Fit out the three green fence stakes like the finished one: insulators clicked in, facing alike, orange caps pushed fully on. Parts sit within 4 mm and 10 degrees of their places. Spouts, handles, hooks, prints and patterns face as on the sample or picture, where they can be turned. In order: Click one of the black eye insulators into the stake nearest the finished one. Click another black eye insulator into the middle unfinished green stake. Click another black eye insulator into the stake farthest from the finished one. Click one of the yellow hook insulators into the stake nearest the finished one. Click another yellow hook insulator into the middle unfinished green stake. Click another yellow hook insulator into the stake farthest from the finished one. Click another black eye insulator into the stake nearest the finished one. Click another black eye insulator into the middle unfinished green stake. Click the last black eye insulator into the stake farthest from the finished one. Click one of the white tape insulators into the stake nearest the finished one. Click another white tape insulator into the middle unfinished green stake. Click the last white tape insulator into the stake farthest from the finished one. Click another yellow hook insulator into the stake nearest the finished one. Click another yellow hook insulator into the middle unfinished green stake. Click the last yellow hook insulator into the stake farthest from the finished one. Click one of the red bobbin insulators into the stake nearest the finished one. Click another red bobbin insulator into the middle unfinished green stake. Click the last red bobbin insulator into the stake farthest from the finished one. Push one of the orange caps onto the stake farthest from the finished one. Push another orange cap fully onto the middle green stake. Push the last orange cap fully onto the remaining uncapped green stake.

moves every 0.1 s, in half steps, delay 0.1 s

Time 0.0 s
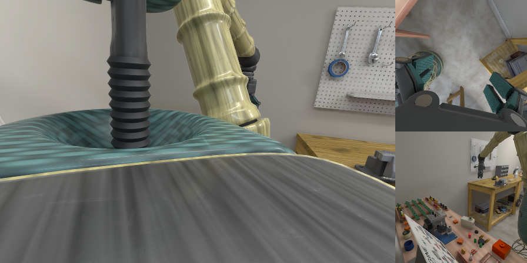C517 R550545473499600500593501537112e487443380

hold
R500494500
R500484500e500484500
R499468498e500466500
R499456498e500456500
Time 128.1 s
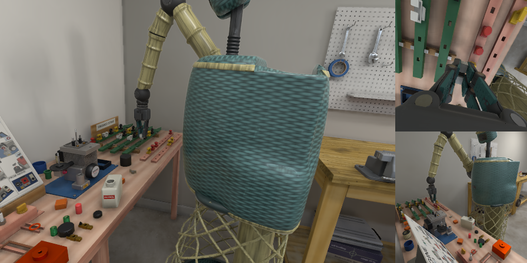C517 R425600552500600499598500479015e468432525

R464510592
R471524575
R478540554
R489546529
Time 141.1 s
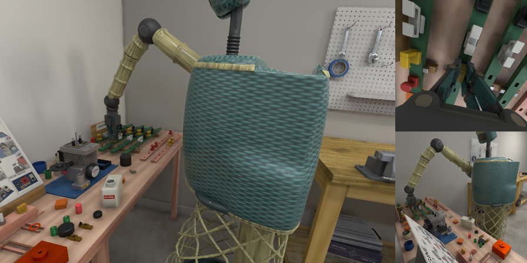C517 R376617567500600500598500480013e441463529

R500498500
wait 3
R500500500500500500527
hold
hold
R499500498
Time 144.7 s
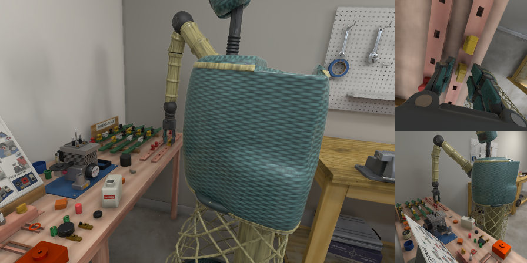C517 R462622583500600500598500479040e477445565

hold
hold
hold
R499500498500500500460
hold
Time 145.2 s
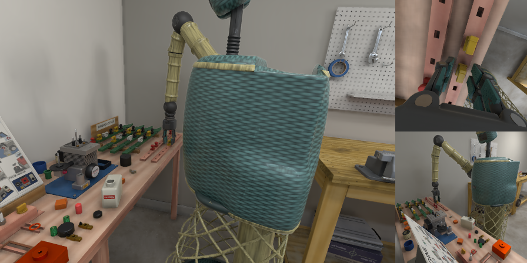C517 R462622583500600500598500479040e477446565

hold
hold
hold
hold
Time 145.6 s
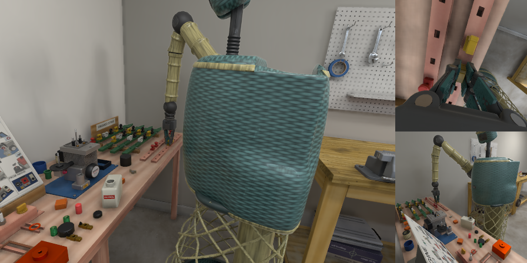C517 R462622583500600500598500479012e477446565

R500494500
R500474500
R499452498
R496426495
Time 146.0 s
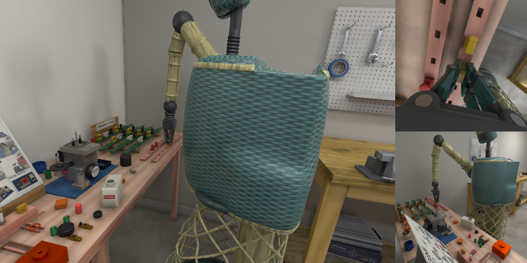C517 R462620583500600500598500479012e478444564

R485414492e540436442
R458424487e519450437
R430446479e489472436
R411472473e466494444
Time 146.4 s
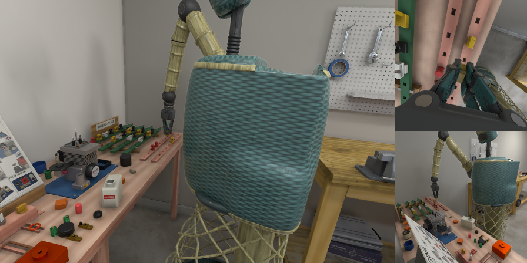C517 R457604582500600500598500479012e484432553

R403490469e456510456
R403498469e451516462
R403500469e452518464
R401502470e452522465
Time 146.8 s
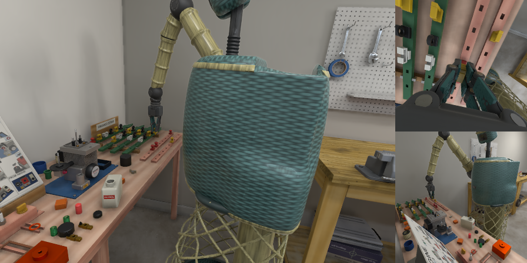C517 R437600576501600500598499480012e475432541

R401500470e454524465
R401500470e454524465
R403500469e455526467
R406506471e454532469
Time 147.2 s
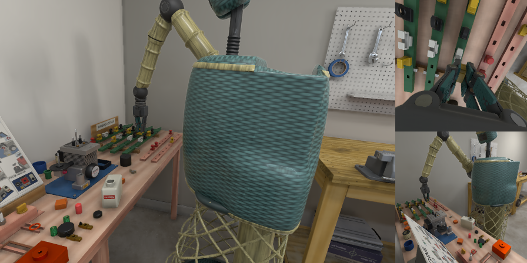C517 R416600569501600500598499479012e464438532

R413516473e453536474
R432534479e456542488
R455546486e462542500
R479546494e472534510
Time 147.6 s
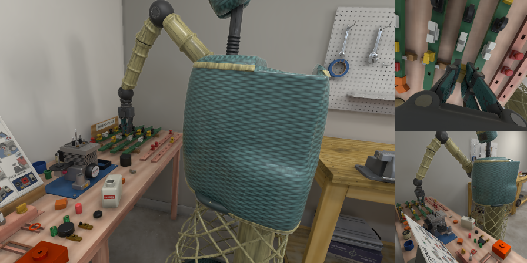C517 R397604564501600500598499480012e454446526

R496536499e483524512
R502522499e491514510
R502512499e495508504
Re498502501
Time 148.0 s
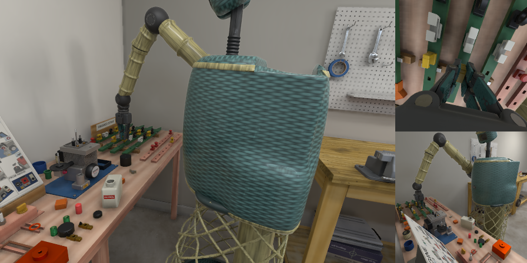C517 R395612563500600500598500479012e449452528

R500502500
hold
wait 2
R502502499
R503504501
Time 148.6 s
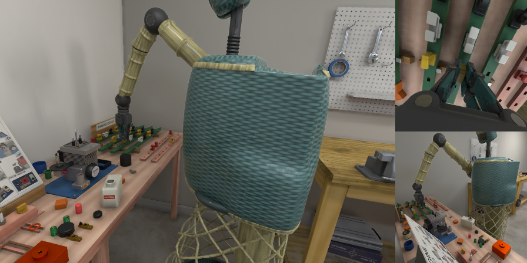C517 R395613563500600500598500479012e449452528

R501508502
R500512500500500500509
R499516498
R499516498
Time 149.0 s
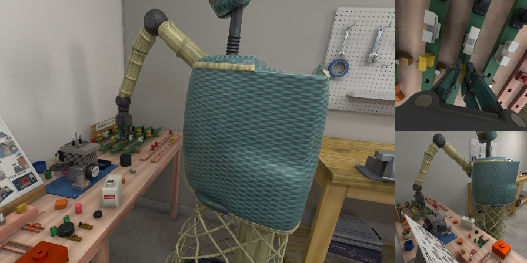C517 R395615563500600500598500479013e448453529

R500510500
hold
hold
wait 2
R502514499
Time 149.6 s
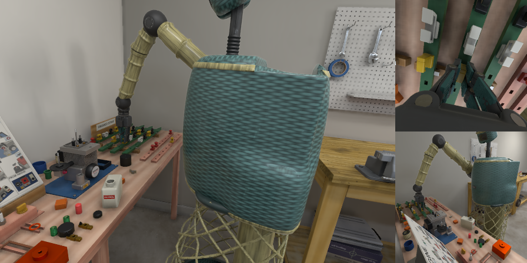C517 R395616563500600500598500479013e447455529

R502526499
R500538500
R500546500
R500548500
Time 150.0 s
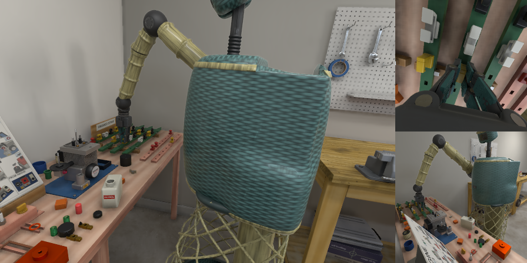C517 R395617563499600500598501479013e447455530

R500542500
R502522499
R502500499
R502494499
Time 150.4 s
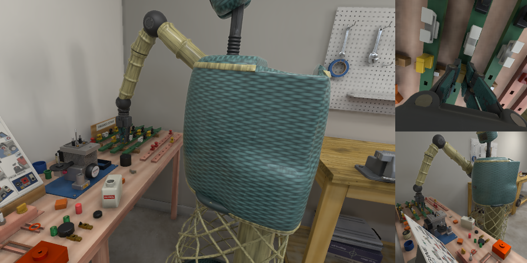C517 R395617563500600500598500479013e447455530

hold
hold
R501498497
hold
hold
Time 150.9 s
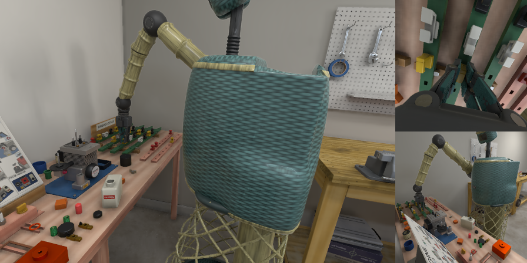C517 R395617563500600500598500479013e447455530

hold
R500500500
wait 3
R500500500500500500527
hold
hold
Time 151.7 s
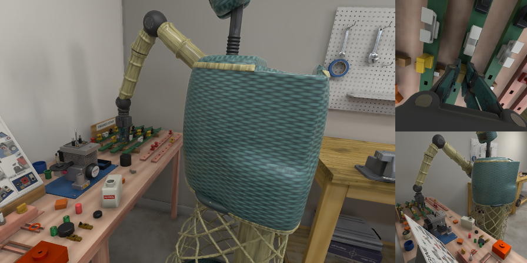C517 R395616563500600499598500479021e447455530

hold
R501492497
R501470497
R507450502
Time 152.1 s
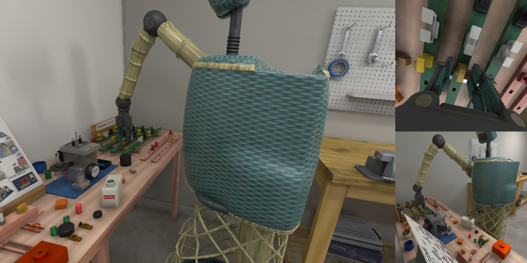C517 R395615563500600499598500479040e447455529

R530444515502500499500
R558450529
R581470540
R591490545
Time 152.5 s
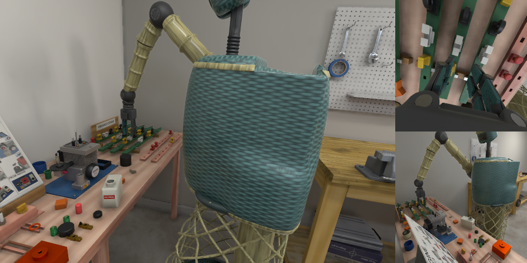C517 R403604567500600501598500480040e455446529

R596500548
R596500546
R596498546
R596498546
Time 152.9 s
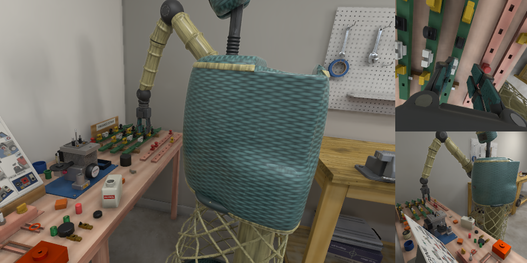C517 R424604577500600500598500480040e465439539

R596500548
R596500548
R596500546
R596504546
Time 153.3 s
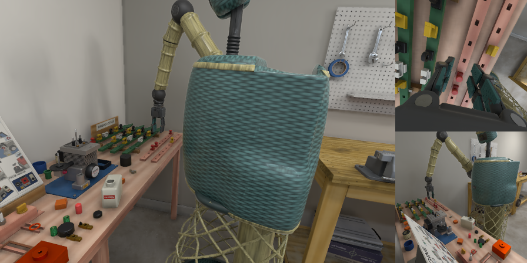C517 R445604588500600500598500480040e477436551

R591518543
R579536539
R548558524
R520568510
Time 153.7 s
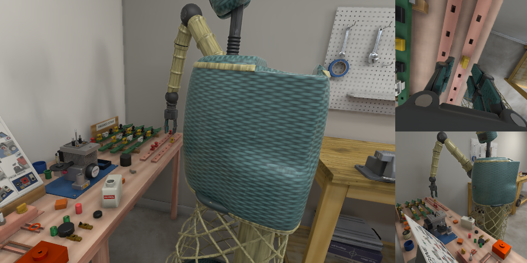C517 R464610597500600500598500480040e487436563

R503560501
R497540499
R499522498
R502510499
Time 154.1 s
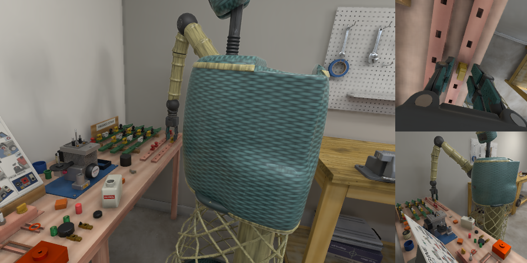C517 R465621597500600500598500480040e483446571

R500504500
hold
R499500498
hold
hold
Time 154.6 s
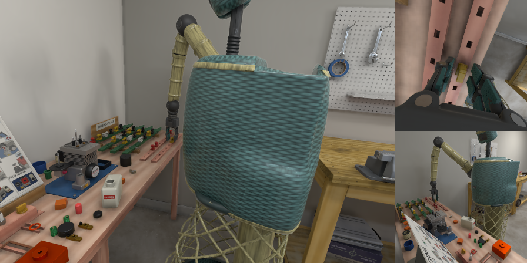C517 R465622597500600500598500480040e482447572

R500500500500500500460
hold
hold
hold
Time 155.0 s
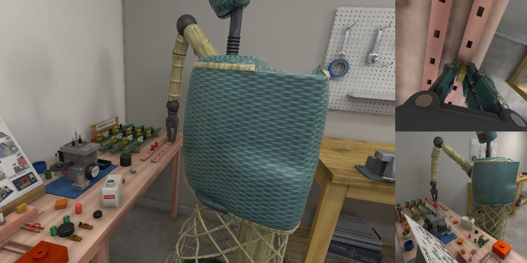C517 R465622597500600500598500480013e482447572

hold
R499484498
R499460498
R497434497
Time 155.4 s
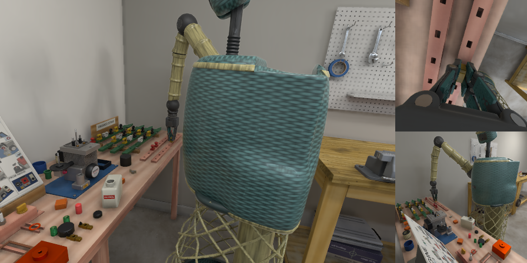C517 R465620597500600500598500480012e482446572

R493412492e542436450
R471414476e527440436
R445436457e493458429
R424464443e464480430
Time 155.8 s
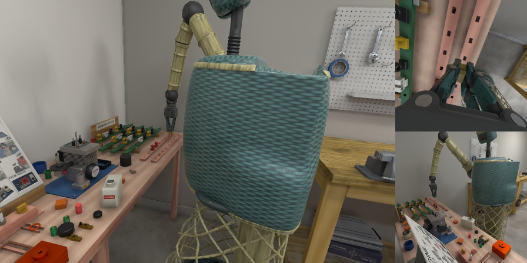C517 R460603594500600501598500480012e489434561

R416486438e452496438
R415498436e448506446
R413500436e450510447
R413500436e452510446
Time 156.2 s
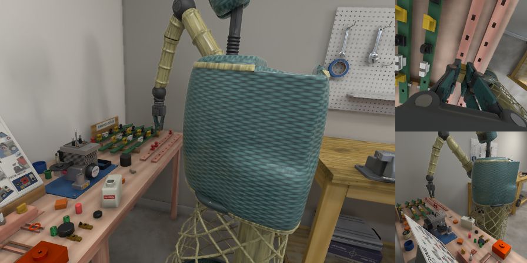C517 R442600581501600501598499479012e479432546

R413500436e454512446
R415502436e455514448
R415508436e454520450
R426522445e452528464
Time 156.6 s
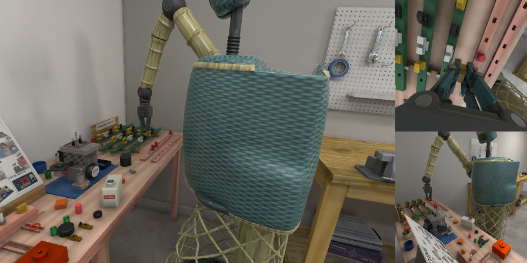C517 R426600568501600501598499480012e468435533

R444540460e454536482
R467548477e463536502
R489546491e473532513
R500532500e484522516
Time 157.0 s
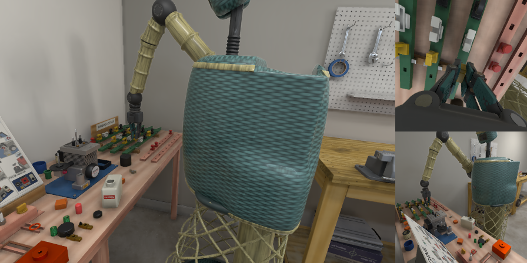C517 R413609559501600500598499480012e458442527

R503518501e491512511
R500506500e495504504
R499502498e498502501
Re500502500
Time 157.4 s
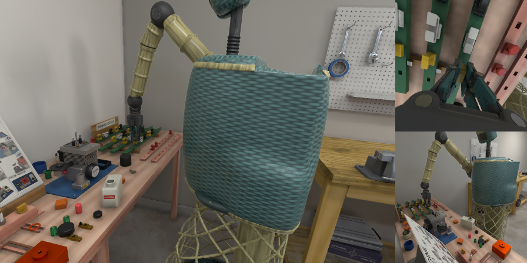C517 R413612559500600500598500480012e455445530

hold
hold
R500502500
R500504500
R500508500
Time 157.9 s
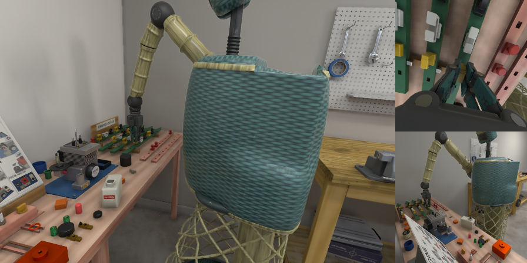C517 R413613559500600500598500480012e455445530

R500512500500500500509
R500516500
R500516500
R500510500
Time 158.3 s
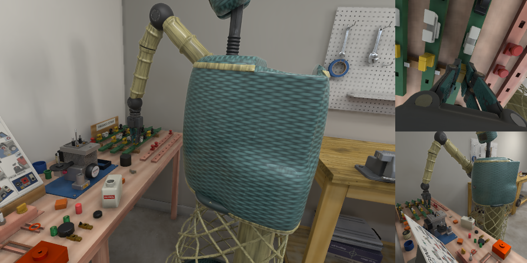C517 R413615559500600500598500480013e454447531

hold
hold
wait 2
R500514500
R500524500
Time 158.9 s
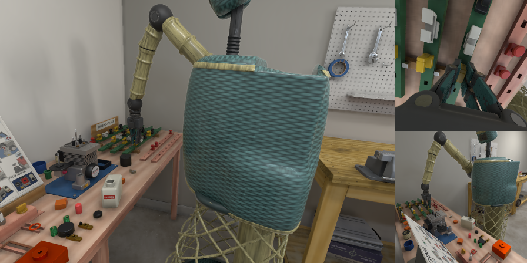C517 R413616559500600500598500480013e453448531

R500534500
R500542500
R500544500
R500540500
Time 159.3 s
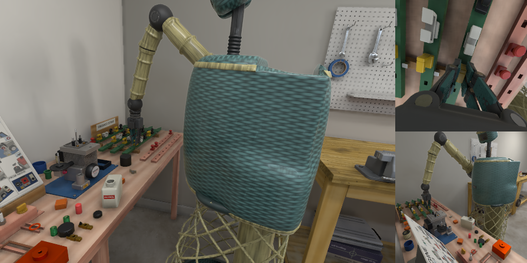C517 R413616559500600501598500480013e453449531

R500520500
R502498499
R502494499
hold
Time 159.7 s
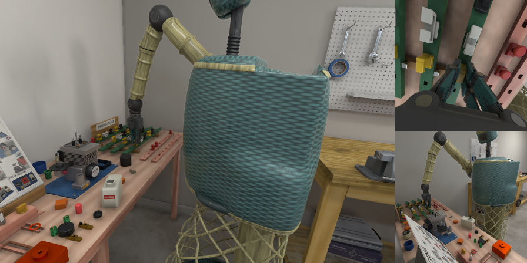C517 R413617559500600500598500480013e454448531

hold
R501498497500500500500
hold
hold
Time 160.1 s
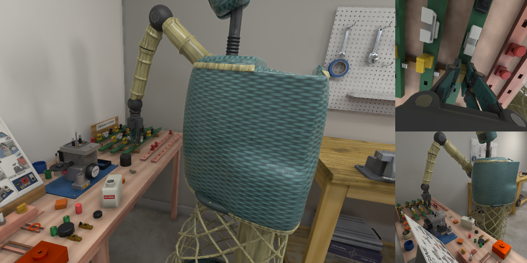C517 R413616559500600500598500480013e454448532

hold
R500500500
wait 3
R499500498500500500527
hold
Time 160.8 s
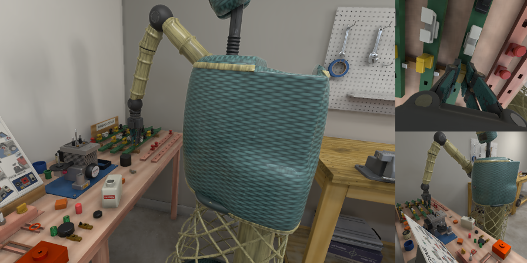C517 R413616559500600500598500480014e454448532

R502500499
hold
R500492500
R500470500
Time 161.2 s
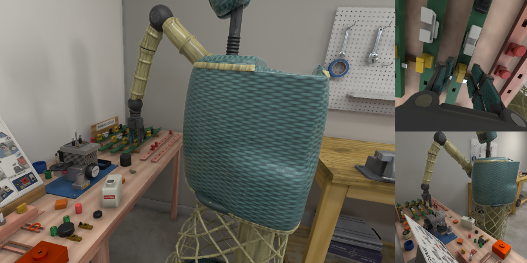C517 R413616559500600500598500480040e454448532

R507448502
R534442514
R565452529
R587474540
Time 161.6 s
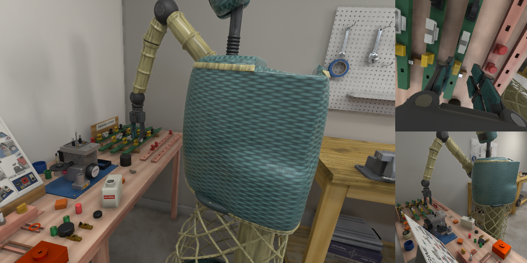C517 R418606561500600500598500480040e460441530

R595498544
R592524541
R579546534
R549566521
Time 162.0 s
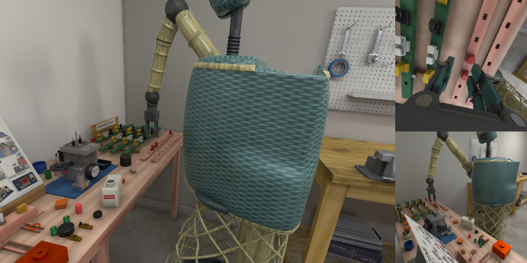C517 R438607570499600499598500480040e470436541

R520572510
R504562501
R499544498
R500526500
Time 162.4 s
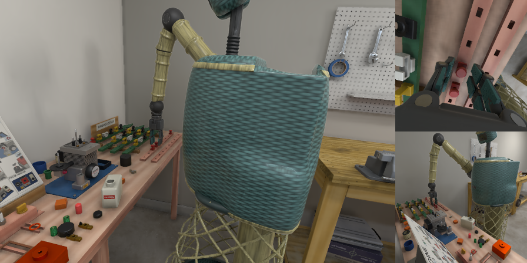C517 R442620572500600499598500480040e466446551

R500512500
hold
R499500498
hold
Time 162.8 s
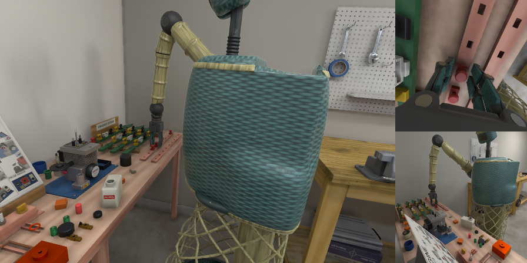C517 R442624572500600500598500479040e464449553

hold
R500500500500500500460
hold
hold
hold
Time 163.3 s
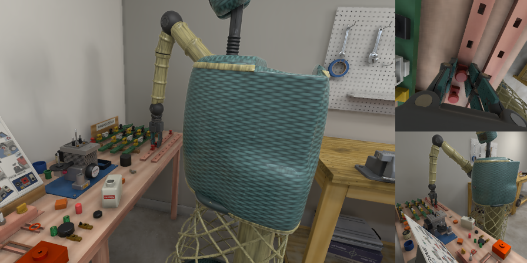C517 R442624572500600500598500479028e464449553

hold
R500486500
R500464500
R497436497
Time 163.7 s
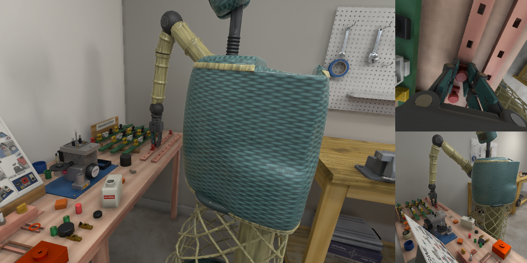C517 R442623572500600500598500480020e464448553

R492414494
R469416489
R440436480e507466441
R415462474e481492445
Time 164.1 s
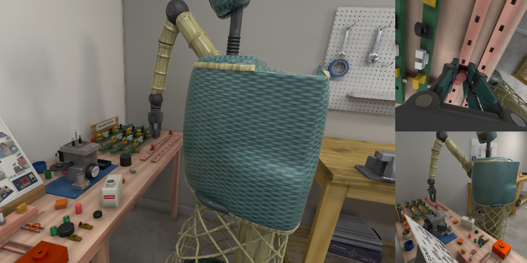C517 R439607571499600500598501479020e471436543

R404484471e462510451
R399496469e454522457
R401500468e456526462
R401502470e458528463
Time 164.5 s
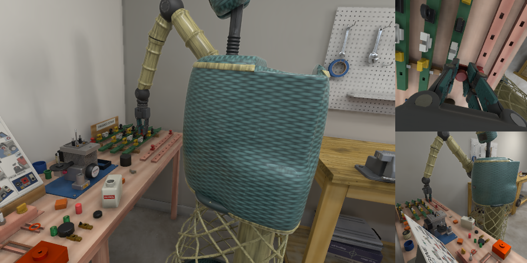C517 R419602565501600500598499479020e464437531

R401500470501500502500e459530465
R401500468
R401500470
R401504470
